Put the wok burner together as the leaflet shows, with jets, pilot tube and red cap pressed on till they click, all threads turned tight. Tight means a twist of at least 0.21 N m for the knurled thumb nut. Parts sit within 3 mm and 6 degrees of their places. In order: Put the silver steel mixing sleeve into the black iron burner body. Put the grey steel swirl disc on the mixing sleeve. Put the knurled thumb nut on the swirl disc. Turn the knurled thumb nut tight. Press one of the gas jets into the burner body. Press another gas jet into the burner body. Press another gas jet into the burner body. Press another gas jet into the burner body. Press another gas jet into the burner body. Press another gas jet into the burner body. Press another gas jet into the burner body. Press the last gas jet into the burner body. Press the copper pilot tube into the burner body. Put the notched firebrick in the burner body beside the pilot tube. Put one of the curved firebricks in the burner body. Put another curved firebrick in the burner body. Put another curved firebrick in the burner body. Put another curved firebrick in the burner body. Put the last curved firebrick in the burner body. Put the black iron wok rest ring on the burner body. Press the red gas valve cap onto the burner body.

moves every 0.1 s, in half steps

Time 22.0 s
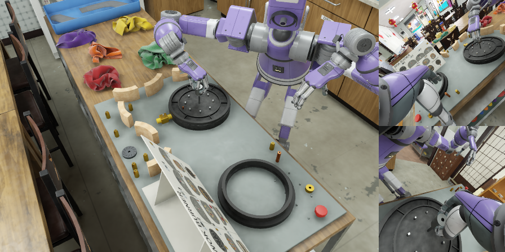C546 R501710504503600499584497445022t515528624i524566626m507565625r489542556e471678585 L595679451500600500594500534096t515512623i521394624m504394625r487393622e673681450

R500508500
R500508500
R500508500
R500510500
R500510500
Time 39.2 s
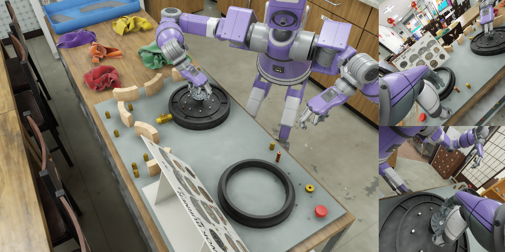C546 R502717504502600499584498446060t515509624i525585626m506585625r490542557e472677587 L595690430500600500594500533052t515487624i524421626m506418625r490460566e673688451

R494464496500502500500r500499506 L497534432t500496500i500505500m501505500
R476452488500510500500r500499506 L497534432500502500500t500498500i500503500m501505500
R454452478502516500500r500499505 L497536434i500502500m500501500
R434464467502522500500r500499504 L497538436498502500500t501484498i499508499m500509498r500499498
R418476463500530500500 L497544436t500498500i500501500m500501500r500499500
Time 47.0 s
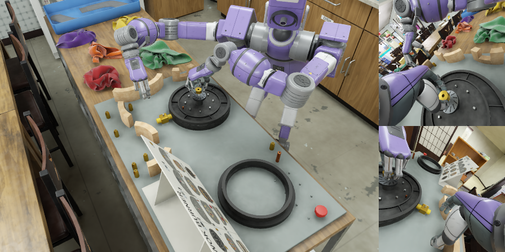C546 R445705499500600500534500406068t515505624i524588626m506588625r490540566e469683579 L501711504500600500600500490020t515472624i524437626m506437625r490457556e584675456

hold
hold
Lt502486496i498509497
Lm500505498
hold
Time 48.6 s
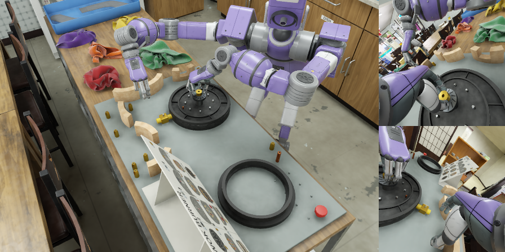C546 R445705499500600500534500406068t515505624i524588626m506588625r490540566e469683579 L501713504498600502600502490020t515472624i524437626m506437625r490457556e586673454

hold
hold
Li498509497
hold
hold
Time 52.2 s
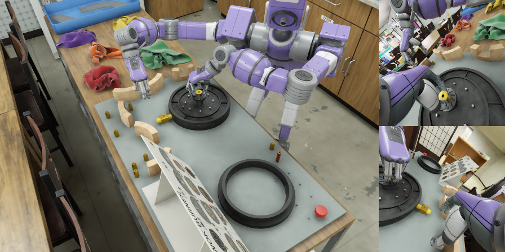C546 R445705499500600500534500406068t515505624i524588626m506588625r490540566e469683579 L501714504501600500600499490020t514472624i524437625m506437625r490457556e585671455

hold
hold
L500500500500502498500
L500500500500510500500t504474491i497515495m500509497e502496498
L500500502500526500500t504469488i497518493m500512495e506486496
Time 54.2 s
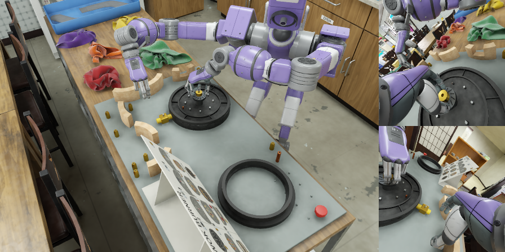C546 R445705499500600500534500406068t515505624i524588626m506588625r490540566e469683579 L502715504502600500599498490035t515479625i524429626m507429625r490460564e587660457

L498498502500410502500t500490500i500510500m499508500
L498498502500410502500t500487500i500512500m500512500e462488538
L498500500500442500500t500495499i499503499m500502499
L498500500500478500500t502488496i498506497m500504497r500500498e486510510
Lt505475490i498510495m499508495r500500497
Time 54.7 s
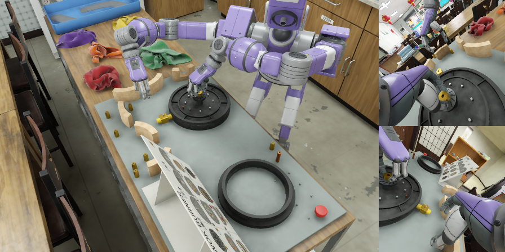C546 R445705499500600500534500406068t515505624i524588626m506588625r490540566e469683579 L502714504501600501591499541020t513472624i523436625m506436624r490459565e580658463

L500500500t505471489i498513495m499511495
L500498500500502500500t506470488i498514495m500511496r500500497
L498498500500512500500r500500497
L498498500500528500500
L498500500502554500500r500500497
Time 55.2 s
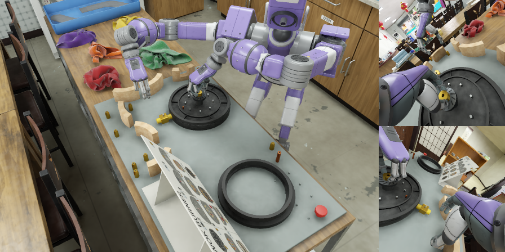C546 R445705499500600500534500406068t515505624i524588626m506588625r490540566e469684579 L502714503501600500597499526018t515470624i524436625m506438624r490459561e582660461

L498500500502576498500
L498500502502584500500e522534472
L498500502502586500500t504471488r500499497
L500500502502586500500e500538492
L500500502502588500500e488528504
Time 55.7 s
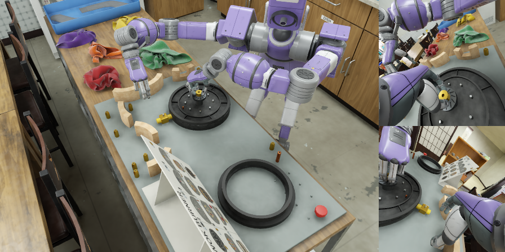C546 R445705499500600500534500406068t515505624i524588626m506588625r490540566e469683579 L501714503502600500586499449018t515470624i524436625m506437624r490458557e586669455

L500500502500588500500m499510495r500499499e478518516
L500500502500584502500t503477491i498512496m499508496e468512526
L500500502500560502500t501491498i499505499m500503499
L500498502500528500500t500501500i500499500m501499500r500501500
L500500502500504500500t500501500m501498500
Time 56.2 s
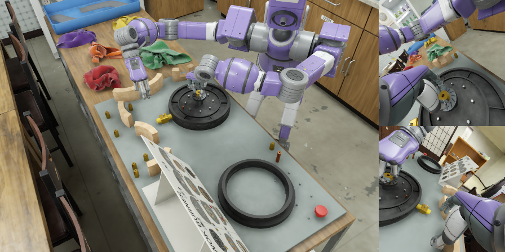C546 R445705499500600500534500406068t515505624i524588626m506588625r490540566e469683579 L501714504501600500549500413021t515472624i524435625m506437624r490458556e580673460

L500500500500486500500t500501500i500498500m500498500
L502500498498454500500t500501499i500497500m500497500e524464482
L500500500498424500500t500505500i500495500m500495501r500500501
L502500500500416500500t500506500m500495501r500501505
L502500500500420500500t501504500i500497500m500496501
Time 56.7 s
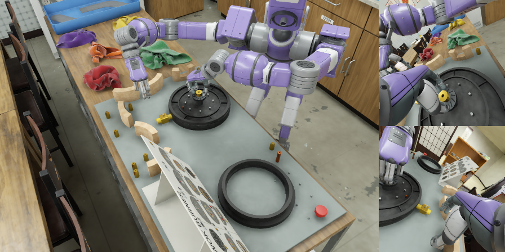C546 R445705499500600500534500406068t515505624i524588626m506588625r490540566e469683579 L501714504501600499584499446031t515477624i524430625m506432625r490459557e586662456

L500500500500418500500m500497500r500501506e508454510
L500500502500416500500m500498500r500500505e494502504
L498500500502414500500t500495500i500504500m500504500r500500505e478514512
L498498498500410502500t500490500i500510500m500510500
L498498502500422502500t500489500i500511500m500511500
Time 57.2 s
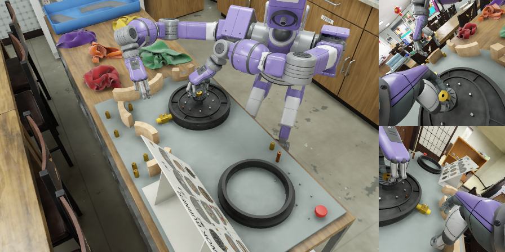C546 R445705499500600500534500406068t515505624i524588626m506588625r490540566e469683579 L502714504501600500596499530023t515473624i524435625m506435625r490460566e583656461

L498498502500458500500t500490500i500505500m500504500
L500500500t501498499i499501499
Lt503485495i498506497m500506496r500500498
Lt505474490i498513495m499512494r500500497
L500500500500504500500t505470488i498515495m499514494
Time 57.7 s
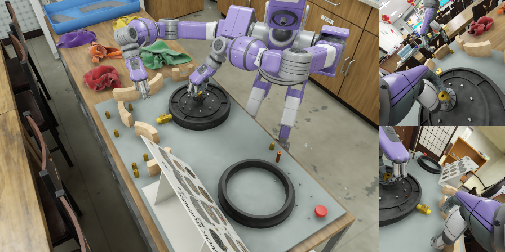C546 R445705499500600500534500406068t515505624i524588626m506588625r490540566e469683579 L502714504501600501592499540019t514471624i524437625m506437624r490460564e581655464

L500498500500518500500t505470488i498516495m499514494r500500497
L498498500500538500500t505470488i497516495m500514494r500500497
L498500500500562500500
L500500500500580500500r500500497
L500500500502584500500
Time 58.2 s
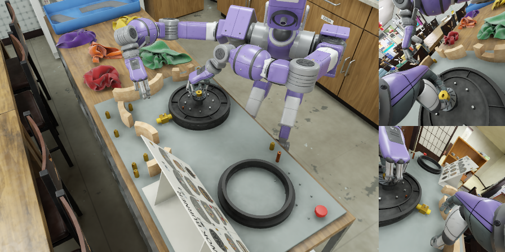C546 R445705499500600500534500406068t515505624i524588626m506588625r490540566e469683579 L502714503501600500599499489018t516470624i525437625m506438625r490460560e586661457

L500500500502584500500r500499497
L500500500500588500500e494548494
L500500500500588500500e480530510
L500500500500588500500t503470488r500499498e470516522
L500500502500576502500t501481494i498510497m500509497r500499499e464510528
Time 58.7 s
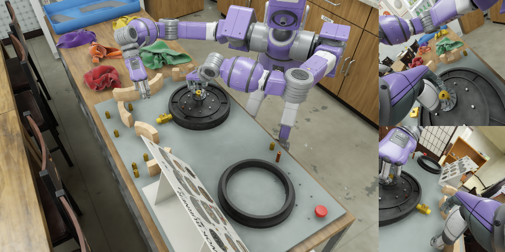C546 R445705499500600500534500406068t515505624i524588626m506588625r490540566e469683579 L501714503501600500561499421018t516470624i525437625m506438625r490458557e583671457

L502500502500550502500t500497499i500502499m500502499r500500501
Lt500501500i500499500m500499500r500501501
L500500500498498500500t500501500i500498500m500498500
L500500500498474498500t500501500i500498500m500498500
L500500498498440498500t500502500i500497500m500497500e532454480
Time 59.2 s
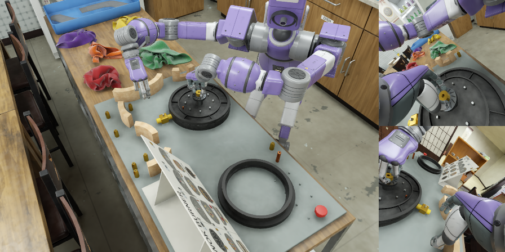C546 R445705499500600500534500406068t515505624i524588626m506588625r490540566e469683579 L501714504502600499561499421024t516473624i525434625m506435625r490459557e581672459

L500500498498418500500t500506500i499493500m500494500r500500503
L502500500500416502500i499494500m500494500r500501505
L502500502502420502500t499503500i499496500r500501506e518434508
L500500502502422500500r500500505e502470510
L500500502500420500500t499499500i500501500r500500504e486508508
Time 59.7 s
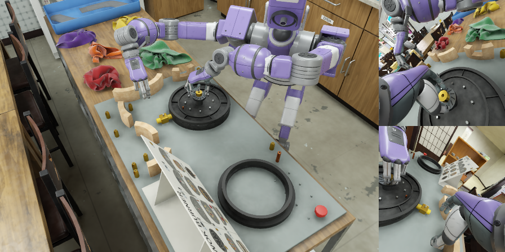C546 R445705499500600500534500406068t515505624i524588626m506588625r490540566e469683579 L502715504502600500598498479035t515478624i524428626m506429625r490460563e587655458

L498498500500414500500t500493500i500507500m500506500e472518516
L498498498500408500500t500488500i500512500m500511500e462512528
L500500500500432500500t500489500i500512500m500512500
L500500502500468502500t501498499i499501499m500499499
L500500500t503486495i498504497m500503497r500500498
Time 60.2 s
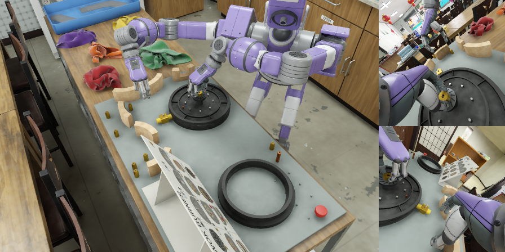C546 R445705499500600500534500406068t515505624i524588626m506588625r490540566e469683579 L501714504500600501591499541022t514473625i524436626m506435625r490460566e581657463

Lt505474489i497509495m499509494r500500497
hold
L498498498500510500500t503479493m500509497r500500497
L496498498500524500500t503477491i499511496m500510496r500500497
L498498498500546498500t503473490i499513496m500511496
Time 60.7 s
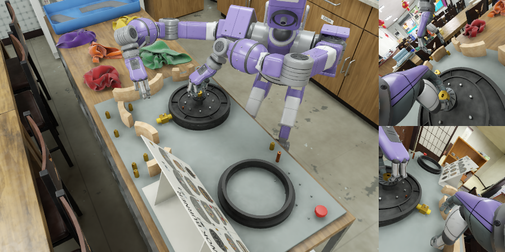C546 R445705499500600500534500406068t515505624i524588626m506588625r490540566e469683579 L502715504501600500596499529019t516471624i523437624m506437624r490460561e582658462

L498498500500570498500t502473489r500500497
L498498500500584500500t502470488i498515495m500513495
L498498500502586502500r500499497
L498498500502586500500
L500500500502586500500e492532500
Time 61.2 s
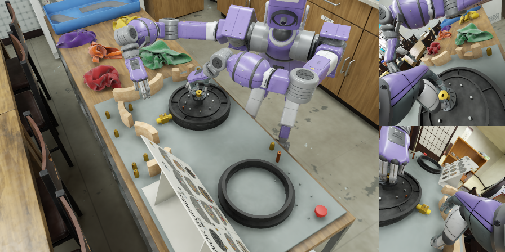C546 R445705499500600500534500406068t515505624i524588626m506588625r490540566e469683579 L502715503502600499589498454018t516470624i525437625m506437624r490459557e586670455

L500500500502588500500t501470488r500499499e482516512
L500500500500588500500t501472489i497514496e466510526
L500498500500570500500t500486496i498507498m500506498e468504528
L500498500500540502500t501500500i500500499m500501500r500501501
L500500500500510502500t501501500i500499500m500499500
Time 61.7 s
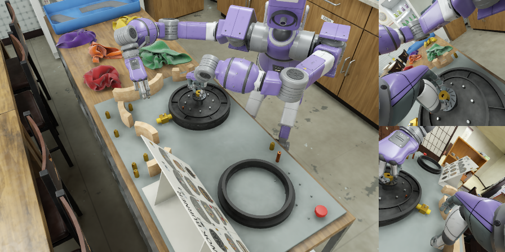C546 R445705499500600500534500406068t515505624i524588626m506588625r490540566e469683579 L501714504500600500549499413021t516472624i524436625m506436625r490459557e580673459

L500500500500492500500t500501500i500498500m500498500
L500500498500464498500t500501499i500498500m500498499e520472486
L500500498498430498500t500503500i500497500m500497500
L500500500498416500500t500505500i500494500m500495500r500500503
L500500502500418502500i499494501r500501505
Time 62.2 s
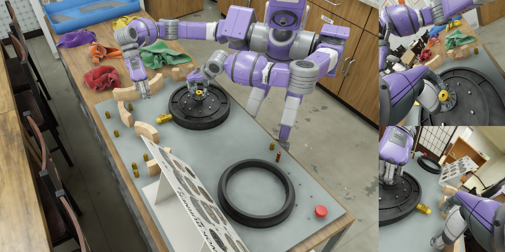C546 R445705499500600500534500406068t515505624i524588626m506588625r490540566e469683579 L501714503502600499585498448030t516476624i525431625m506431625r490459559e586662457

L502500500502420500500i499497500r500501506e514442510
L502500500502418500500r500500505e500480508
L500500500500418500500t500498501i500503500m500501501r500500504e484512508
L498498502500412500500t500492500i500508500m500507500e468526516
L498498502500412502500t500488500i500511500m500511500
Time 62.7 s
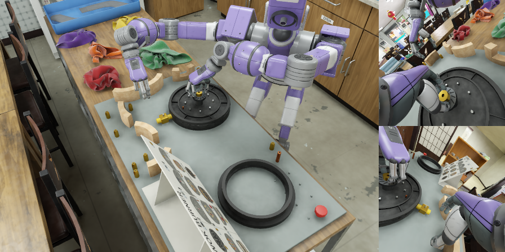C546 R445705499500600500534500406068t515505624i524588626m506588625r490540566e469683579 L502714503502600501599498515030t515476625i524431625m506431625r490460566e584658460

L498500500498440502500t500497500i500502500m500501500
L498500500498478500500t501489497i499503499m500503499r500499498
Lt504476492i498507497m500507496r500500497
Lt504468487i498513495m500513494
L498500498500502500500r500500497
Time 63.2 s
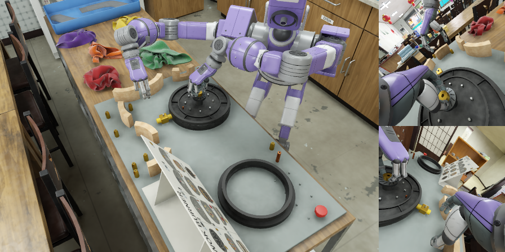C546 R445705499500600500534500406068t515505624i524588626m506588625r490540566e469683579 L502715504501600500591499541019t515471624i523437625m507437624r490460563e580657463

L498498498500514500500t504468487i498514495m499513494r500500497
L498498498500528500500
L498500498500552498500r500500497
L498500498500576498500
L498500498502586500500
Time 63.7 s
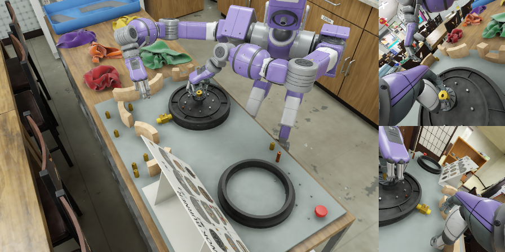C546 R445705499500600500534500406068t515505624i524588626m506588625r490540566e469683579 L502715504502600500600498496019t515471624i523437625m506437624r490460559e585661458

L498500498502586500500t503469487m500513495r500499498
L498500498502586500500e500546490
L498500498502588500500e490534502
L498500500502590500500t502469487r500499498e476524516
L498500500502586500500t501475491i499512496m500511496r500499499e466510528
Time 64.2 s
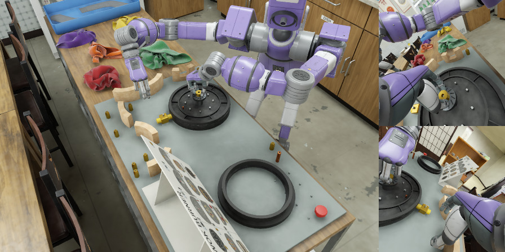C546 R445705499500600500534500406068t515505624i524588626m506588625r490540566e469683579 L502715503502600499566498425019t515470624i523436625m506437624r490458557e584672456

L498500500502560502500t500490498i500505499m500504499
L498500500502530502500t500501500i500499500m499500500r500501501e484502514
L500500500500506500500t500501500m500499500
L500500500500486500500t500501500i499498500m500498500
L498500500500454500500t500501500i499498500m500498500
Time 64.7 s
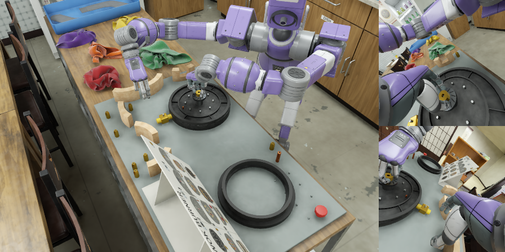C546 R445705499500600500534500406068t515505624i524588626m506588625r490540566e469683579 L501715503501600499557499418024t515473624i523434625m506435625r490459557e581671459

L498500500500424500500t500505500i500495500m500495500r500500501
L500498500500416500500t500506499i500493500m500495500r500501505e532420494
L502498500500418500500t500504500i501495500r500501506e522414510
L502500500500420500500i500499500r500501506e508450512
L502500502502420500500m500499500r500500504e494492508
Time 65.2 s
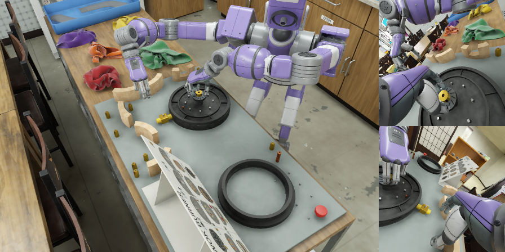C546 R445705499500600500534500406068t515505624i524588626m506588625r490540566e469683579 L502715503502600499598498480035t515478624i523428625m506429625r490460564e587655458

L500500502502416500500t500496500i500503500m500503500r500500503e480526506
L498500500500412500500t500490500i500507500m500509500e466528518
L498498500498416502500t500488500i500511500m500511500
L498498500498452502500t500490500i500511500m500507500
Lt501501499i500504500m500502500
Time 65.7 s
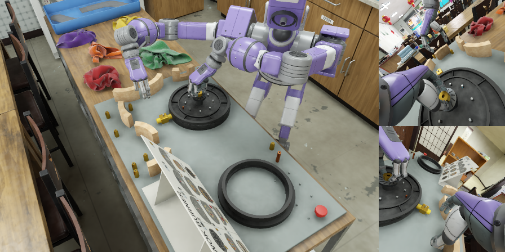C546 R445705499500600500534500406068t515505624i524588626m506588625r490540566e469684579 L501714503500600500591499541021t513473626i524437626m506437626r490460566e581657463

Lt503489497m500504498
Lt504477492i498507497m500509496r500500498
L500500502500504500500t504473491i498509496m499510495r500500497
L500500502500518500500t504472490i498511496m499511495
L498500502502536498500t505470489i498513496m499513495r500500497
